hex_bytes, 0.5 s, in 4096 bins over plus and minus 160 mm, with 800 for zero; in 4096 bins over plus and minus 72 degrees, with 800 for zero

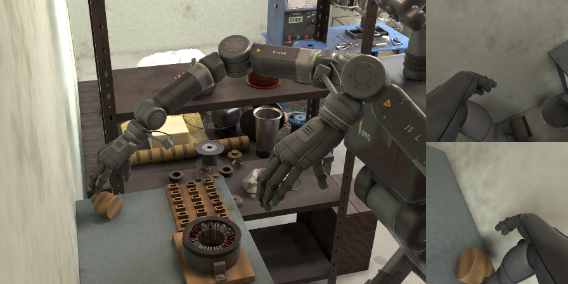R -285 852 1238, -27 96 4, -65 -15 -74, 94, tips 15 -8 124, 24 101 126, 7 101 125, -10 40 66, -22 39 60. L 136 532 753, 0 100 0, 94 0 34, 96, tips 15 12 123, 21 -106 124, 4 -106 125, -13 -107 122, -28 -104 102. Camera 964, 0 50 86, 100 0 0

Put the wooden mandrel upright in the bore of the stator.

71480A8927C27F87820518008008008008008008008008008008008008008008008067FF7FF800800800000800800800800800800800800800800800800800800800
